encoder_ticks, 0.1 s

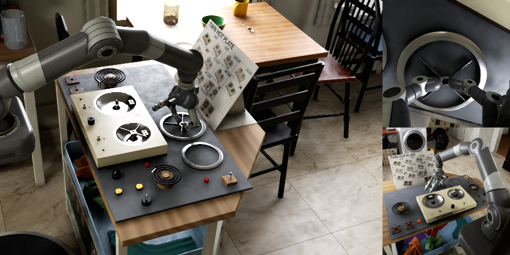R joints 20 55 31 75 -47 67 -110, 723 -3 882, -1 3 -100, -29 96 3, 15, tips 0 -23 158, 30 124 157, 0 16 160, -30 125 157. Torso joints 764. Base. Camera -41 -1405 2050, 40 70 -59, 89 -45 8
2272,2678,2404,2906,1518,2816,801,15,0,-23,158,30,124,157,0,16,160,-30,125,157,764,0,0,2048

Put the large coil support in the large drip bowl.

2272,2679,2403,2905,1518,2816,801,12,0,-20,157,30,120,161,0,14,159,-30,121,160,764,0,0,2048
